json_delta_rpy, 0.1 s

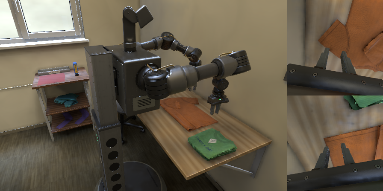R 564 -133 83, 0 0 -100, -100 0 0, 32. L 628 183 103, 0 -1 -100, -100 0 0, 32. Base. Camera -261 -863 723, 36 82 -45, 91 -41 -1

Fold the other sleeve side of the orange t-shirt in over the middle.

{"right": {"position": {"x": 1.6, "y": 0.1, "z": -3.2}}, "left": {"position": {"x": 3.3, "y": 0.7, "z": -4.5}}}
